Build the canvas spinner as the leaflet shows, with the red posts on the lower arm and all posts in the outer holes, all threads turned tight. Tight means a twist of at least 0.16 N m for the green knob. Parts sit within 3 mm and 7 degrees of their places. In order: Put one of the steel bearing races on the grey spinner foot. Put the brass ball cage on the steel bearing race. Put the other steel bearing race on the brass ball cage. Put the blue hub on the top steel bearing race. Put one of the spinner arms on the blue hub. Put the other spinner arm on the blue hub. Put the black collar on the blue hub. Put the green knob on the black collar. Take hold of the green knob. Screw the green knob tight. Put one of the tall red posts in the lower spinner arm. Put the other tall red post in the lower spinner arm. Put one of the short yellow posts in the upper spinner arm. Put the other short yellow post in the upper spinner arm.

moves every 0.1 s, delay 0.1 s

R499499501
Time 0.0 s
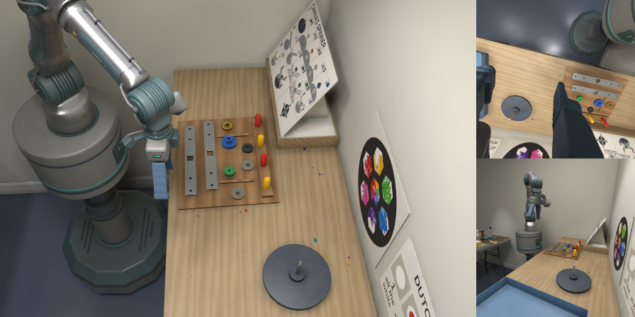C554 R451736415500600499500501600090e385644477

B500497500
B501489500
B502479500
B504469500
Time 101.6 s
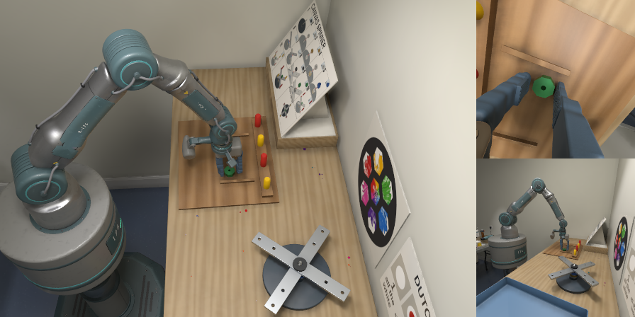C554 R486813465500600500401500484044e437670444

hold
R499498500
hold
hold
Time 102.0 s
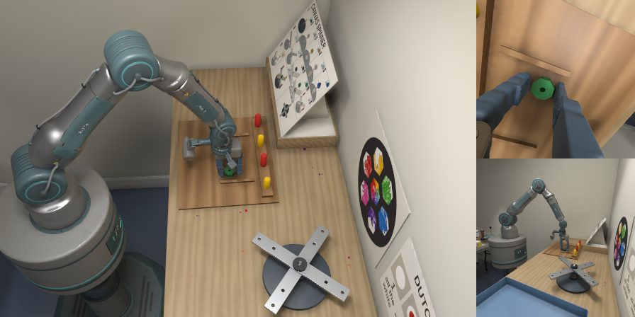C554 R486813465500600500401500484044e437670444

hold
R501499499500500500460
R502499499500500500460
R501499499500500500460
R500498499500500500490
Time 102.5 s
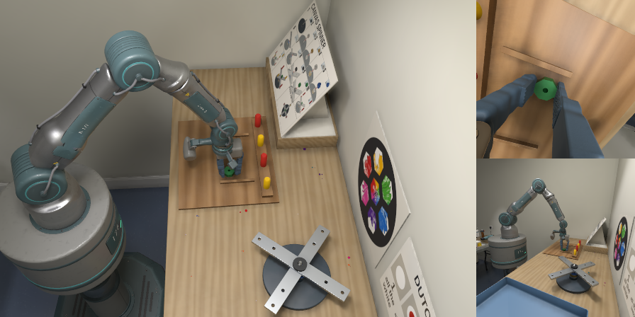C554 R487813465500600500401500484034e437670444

R499498499500500500490
R499499499500500500490
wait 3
R500488497
R503477491
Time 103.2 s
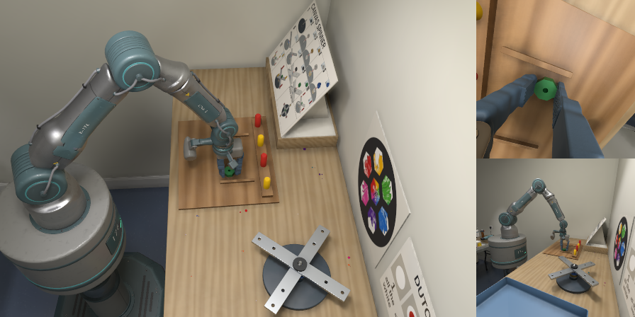C554 R487813465500600500401500484034e437670444

R512471475500495500500
R520472458500490500500
R526476448500487500500
R527480445500485500500
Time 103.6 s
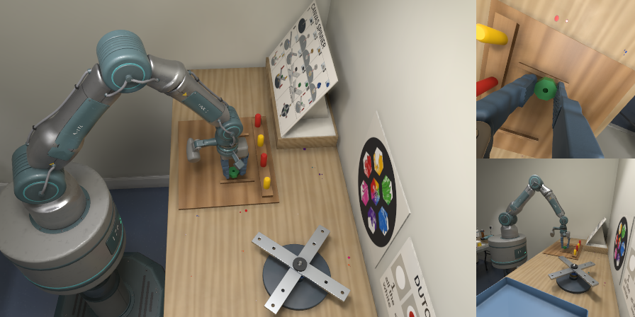C554 R492802455500600500403500476034e434665436

R527483445499483499500
R527484445499482499500
R527484444499482499500
R528484444499481499500
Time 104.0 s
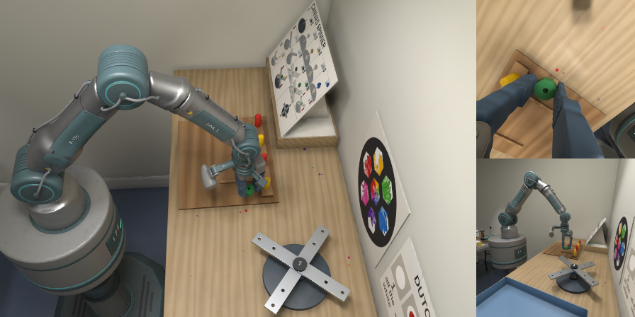C554 R504795431500600501412500453034e437664423

R528484444499480499500
R527484444499481500500
R527484445499482500500
R528485445499483499500
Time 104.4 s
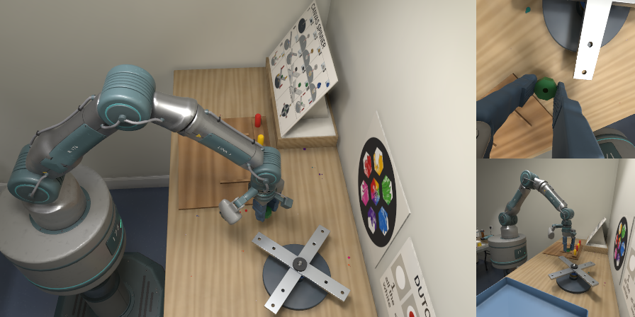C554 R517788406500600500429500429034e440667410

R527486445500484499500
R526488447500486499500
R521493457499490499500
R515500469499494499500
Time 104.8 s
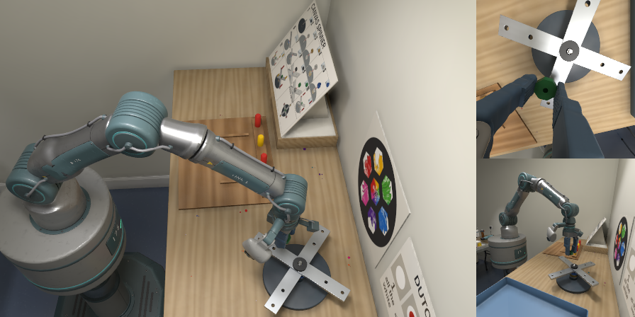C554 R530782380500600501450501413034e447677397

R509506482499497499500
R504509492
R500506498
hold
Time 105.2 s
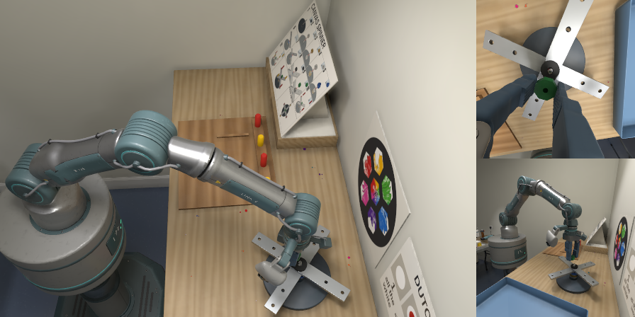C554 R534785372500600500454500411034e450682394

hold
hold
R499499502
hold
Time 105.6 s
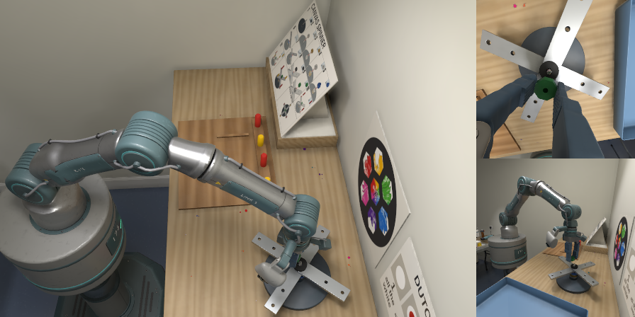C554 R534785372500600500453500412034e450681394

R499499502
R499498503
hold
hold
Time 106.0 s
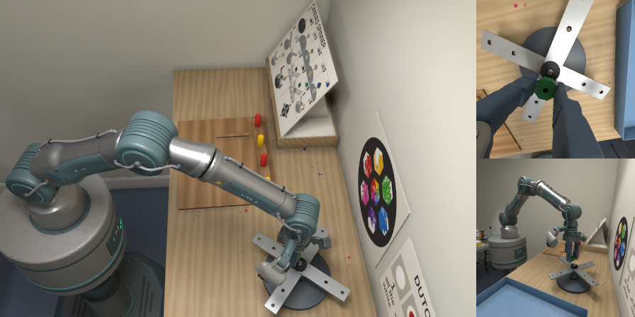C554 R534785373500600500453500412034e450681394

R498499501
hold
R500499500
R506500498
R511501495
R511502495
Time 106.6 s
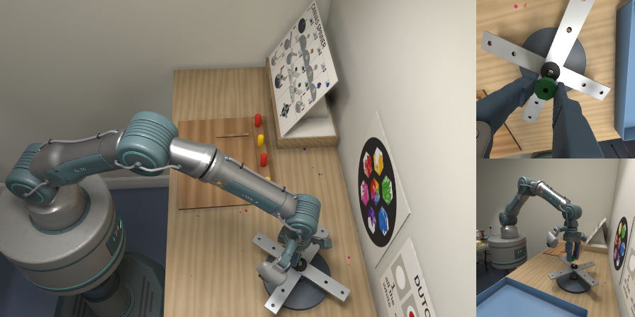C554 R535785373500600500453500412034e451683394

R507502496
R503500499
hold
R499498501
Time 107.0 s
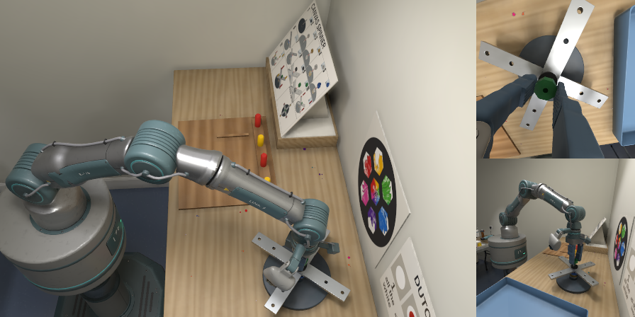C554 R539787371500600500453500412034e453687393

hold
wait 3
R499498500
hold
hold
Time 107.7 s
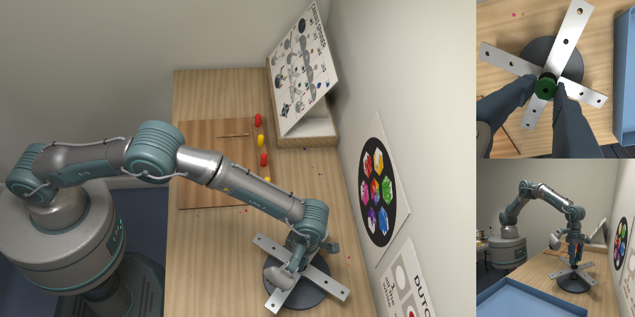C554 R539787370500600500453500412034e453687392

hold
hold
R498500502
R498501502
R499502502
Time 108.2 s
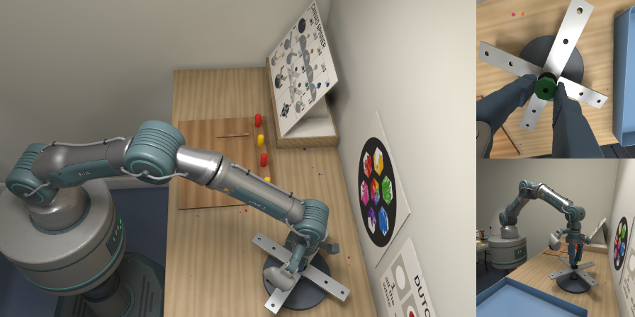C554 R539787370500600500453500412034e453687393

R499502501
R499502501
R499498501
hold
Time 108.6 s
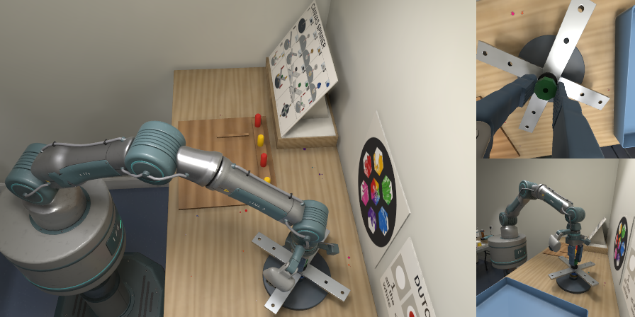C554 R539788370500600500453500412034e453688393

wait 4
R499499501
R499500501
hold
R499501501
hold
R498500501
hold
hold
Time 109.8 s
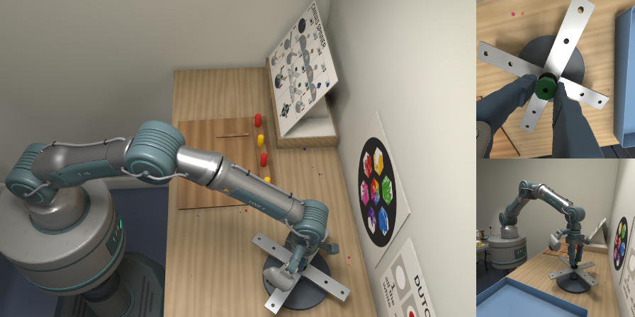C554 R539788370500600500453500412034e453688393

R498500500
R499499500
hold
R500499501
R500500502
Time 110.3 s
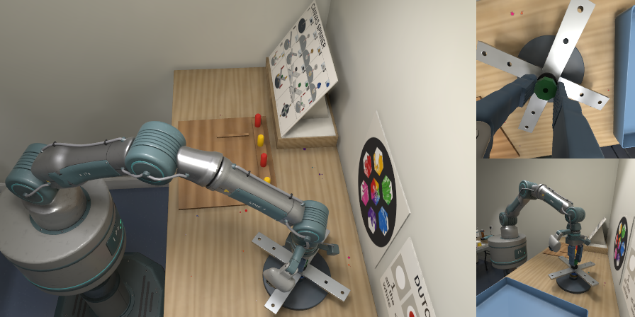C554 R539788370500600500453500412034e454688392

R499500502
R498500501500500500500
hold
hold
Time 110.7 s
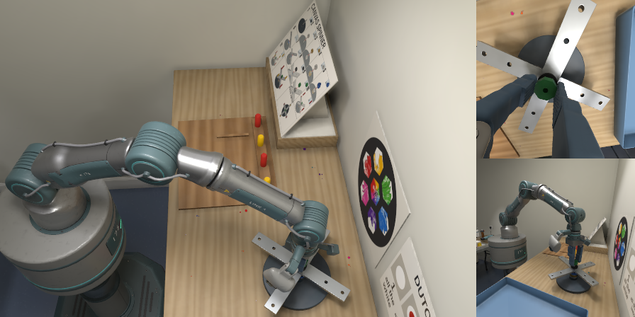C554 R539789370500600500453500412034e454688392

hold
R499499501
R499500501
hold
R498500501
R499498501
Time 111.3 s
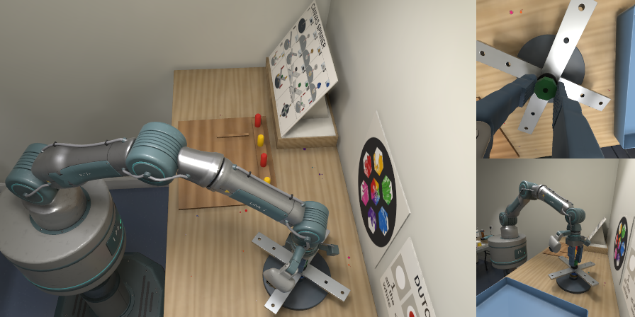C554 R539789370500600500453500412034e454688392

hold
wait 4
R498498501501503500500
R497498502501509500500
R495498504500527500500
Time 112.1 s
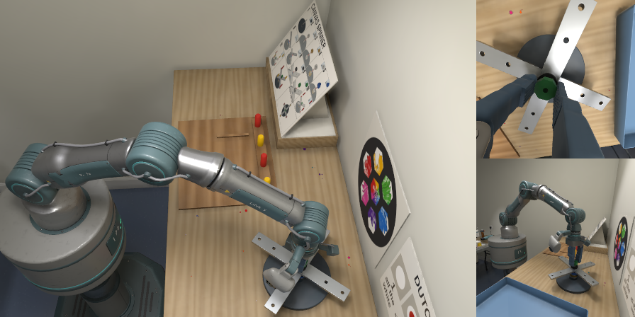C554 R539789370500600500450500413034e454688392

R494498506500545500500
R494498507501552500500
R495498508501554500500
R496498509500554500500
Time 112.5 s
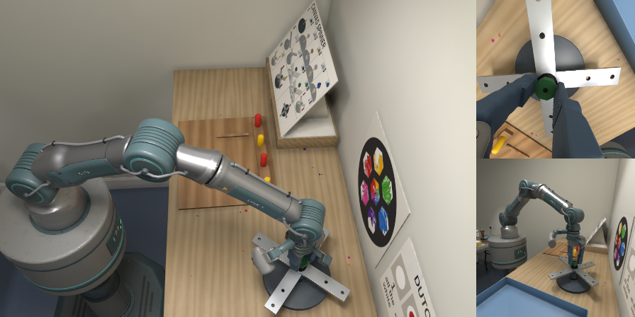C554 R537789373500600500407500462034e452686394

R498498509501554500500
R499498509501554500500
R501498508500554500500
R502498508501554500500
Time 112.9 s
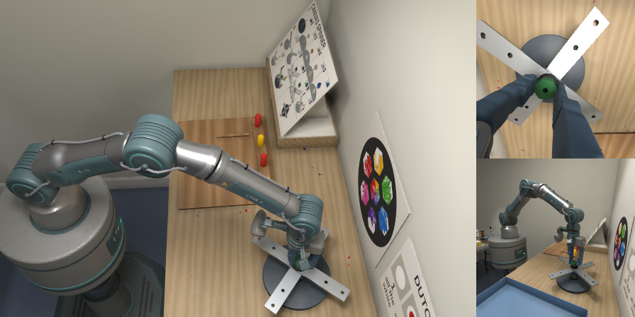C554 R537789376500600500410500543034e453685396

R503498507501554500500
R504498506501554501500
R505498504501555501500
R505498503501555500500
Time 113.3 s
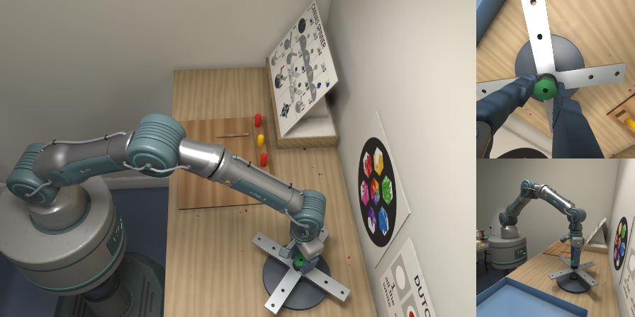C554 R540789378500600500470500595034e454687396

R505498501501554500500
R505499499501554501500
R505499498501555500500
R504499497501555500500
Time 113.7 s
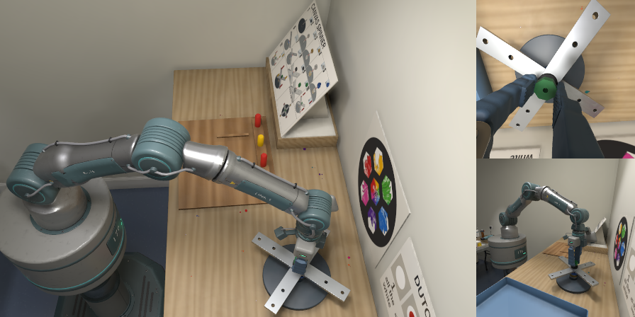C554 R543789378500600500550500587034e456691396

R503499496501554500500
R501499495501554500500
R500499494501555500500
R498499494501555500500
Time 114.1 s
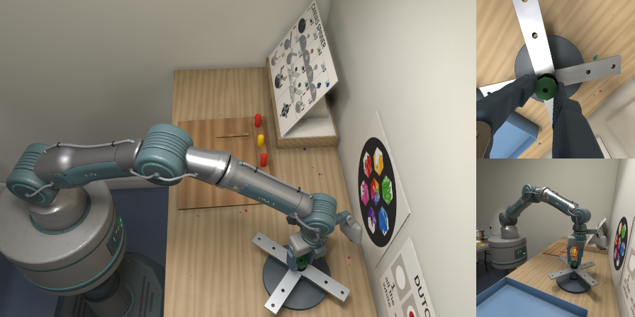C554 R545789375500600500598500522034e457693394

R497499494501554501500
R495499494501554501500
R494498495500554500500
R493499496500554501500
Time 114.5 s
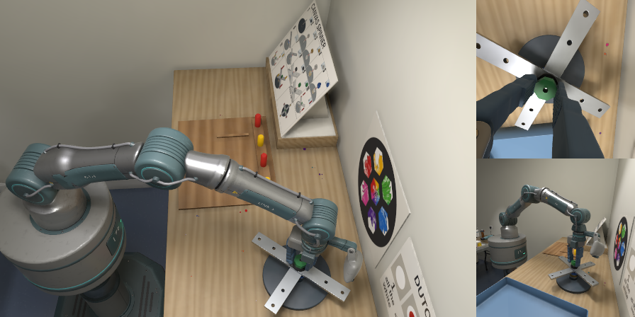C554 R545789372501600500588500452034e457694393

R492499497501554501500
R491499498501555501500
R491499500501551501500
R494499501501531501500
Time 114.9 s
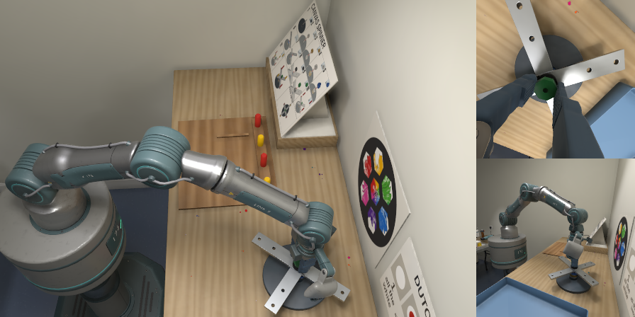C554 R542789370501600500524499403034e455691392

R497498502501511501500
hold
hold
R498499501501500501512
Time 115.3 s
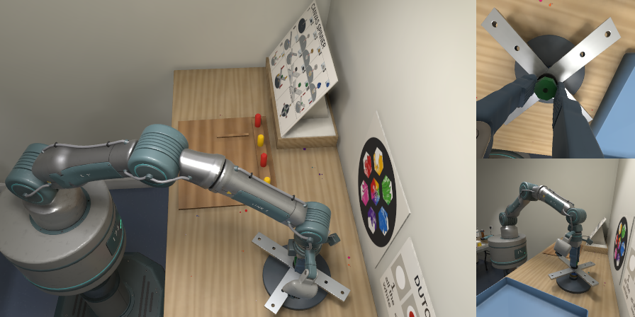C554 R541789370501600499496500400034e455690392

hold
hold
hold
R499498501500499500500
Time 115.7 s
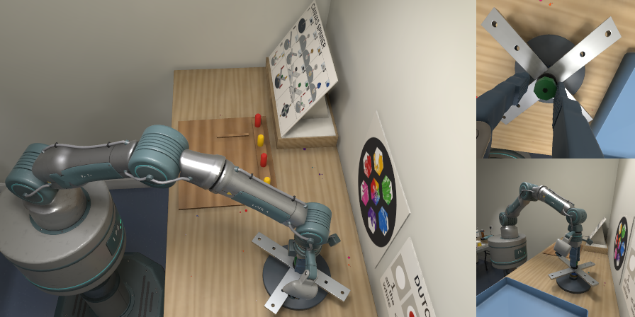C554 R541790370500600500496500400046e455690392

R499498500500498500500
R500498499500493500500
R503499499500474500500
R507499501500455499500
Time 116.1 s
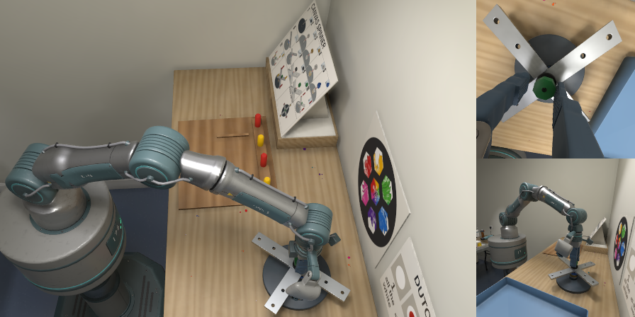C554 R542789369500600500514500401046e456692392

R508499504500446499500
R507498506500445499500
R506498508500445499500
R504499510500445499500
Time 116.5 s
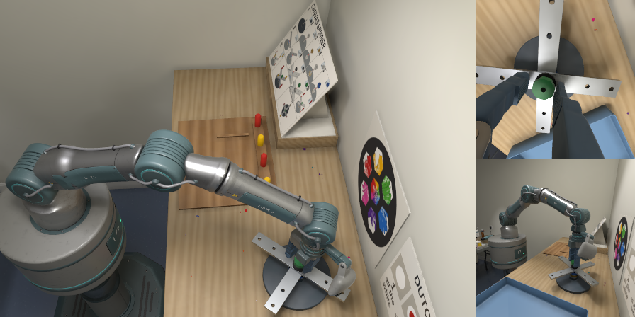C554 R546789371500600500583500444046e458695393

R502499511500445499500
R500498511500445499500
R498498511500445499500
R496498511500445500500
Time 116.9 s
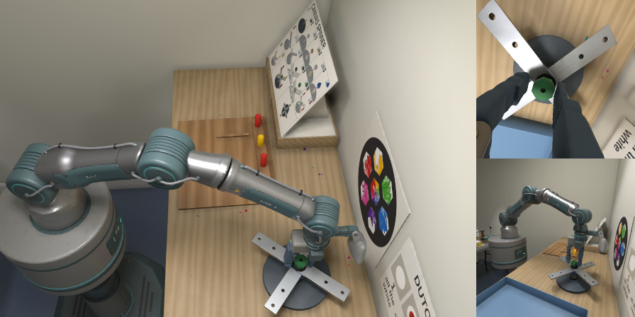C554 R546789375500600500599500513046e458695394

R494498510500445500500
R492499508500445499500
R491498507500445499500
R490498505500445500500
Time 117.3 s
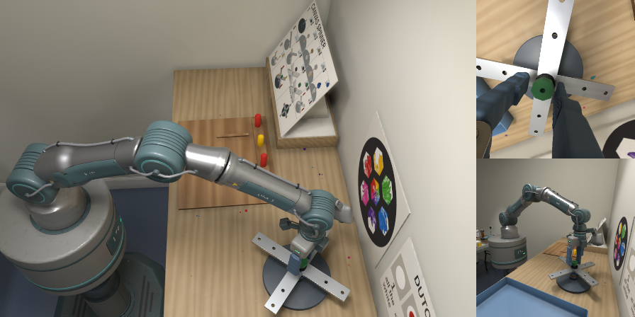C554 R544789379501600500547500588046e456691397

R489499504500445500500
R488499501500445500500
R488498499500445500500
R489498497500445500500
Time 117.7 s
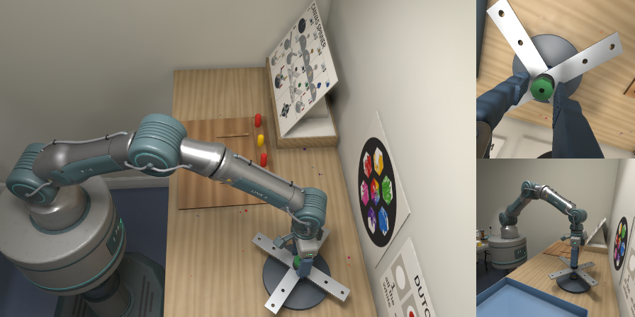C554 R539789379501600500466500594046e453686397

R490499495500445500500
R492499493500445500500
R494498491500445500500
R496498491500445500500
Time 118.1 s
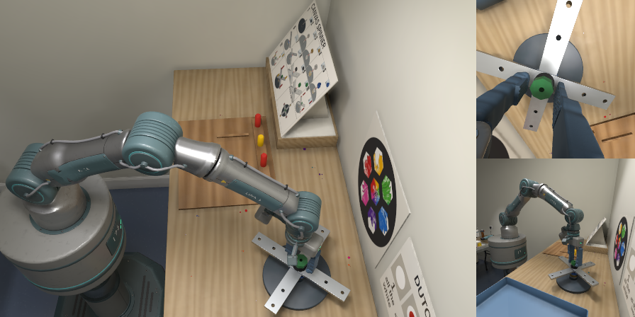C554 R536789376501600500407500537046e452684395

R497498491499445500500
R499499491499445500500
R503499492500445500500
R505499493500448500500
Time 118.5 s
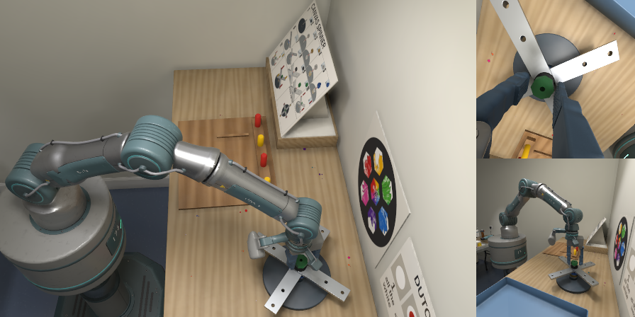C554 R536789372500600500410500456046e452686393

R503499496500468499500
R500498500499489499500
R499497502499499500500
R499498502
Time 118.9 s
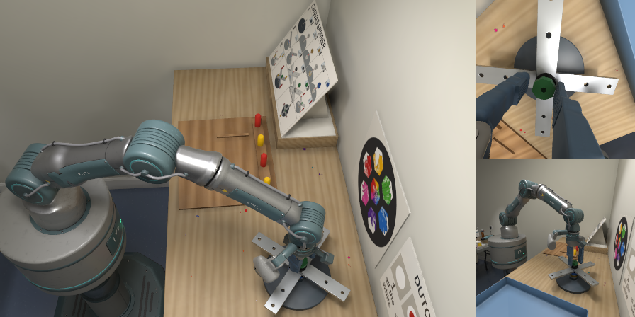C554 R538789371500600500427500432046e453687393

hold
R499499501500501500460
R499498502500503500460
R499498503500509500460
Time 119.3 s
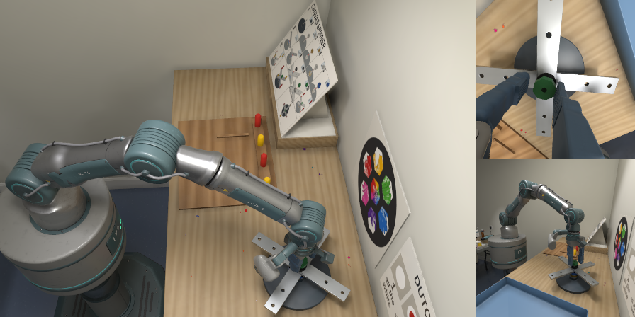C554 R538789371500600500425500433038e453687393

R498498505500527500462
R496499506500545500500
R496499508500553500500
R498499508500555500500
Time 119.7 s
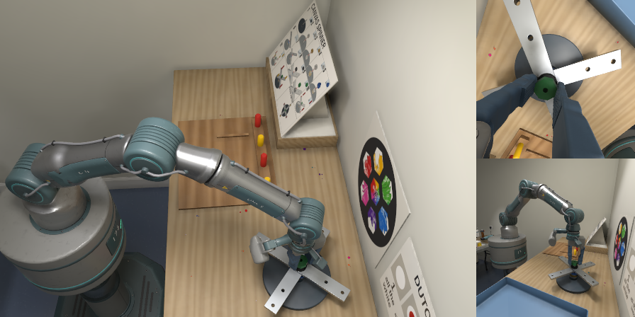C554 R537789373500600500403500475034e453686394

R499499509500556500500
R501499508500555500500
R502499507500555500500
R503499506500555500500
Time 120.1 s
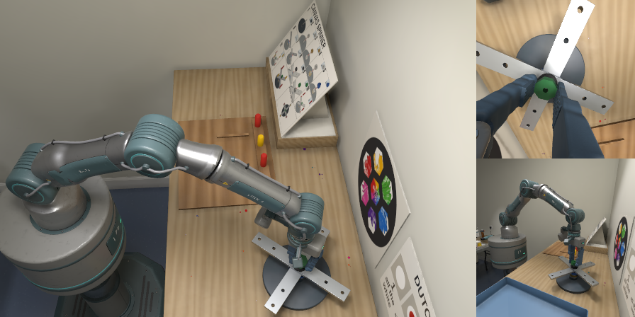C554 R538790377500600500423500564034e453686396

R504499505500555500500
R505499504500555501500
R506499502500555501500
R506499501500555500500
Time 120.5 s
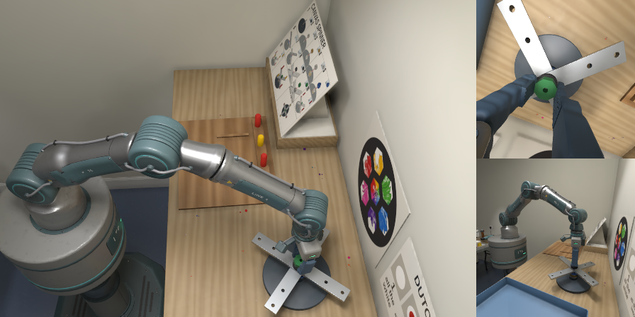C554 R541790378500600500486500599034e454688396

R506499499500555500500
R505499498500555500500
R504499496500555500500
R503499495500555501500
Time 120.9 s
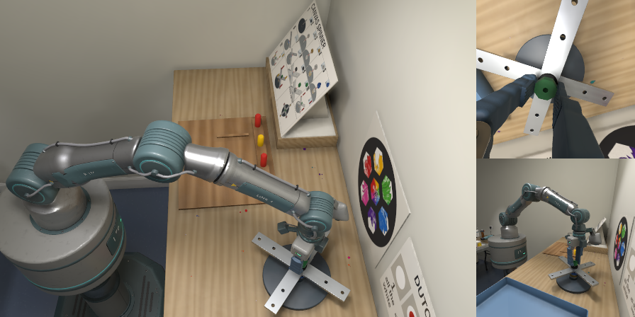C554 R544790377501600500572499570034e456692396

R502499494500556501500
R500499494500556501500
R499499493500555501500
R497499494500555501500
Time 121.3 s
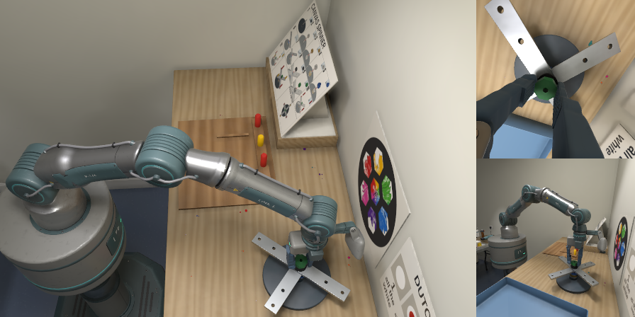C554 R546790374501600500600499493034e457694394

R496499494500555501500
R494499495501555501500
R493499496501555501500
R492499497501555501500
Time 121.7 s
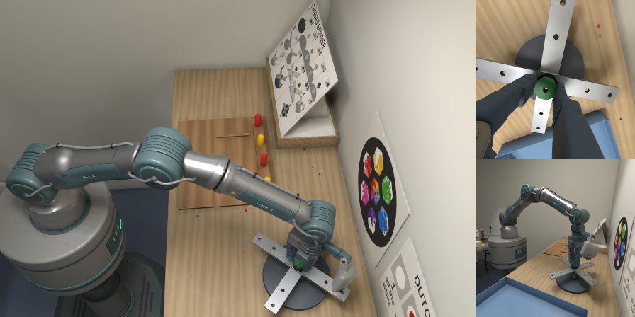C554 R544790371501600499562499421034e456692393

R491499498501555501500
R491499500501551501500
R494499501501532501500
hold
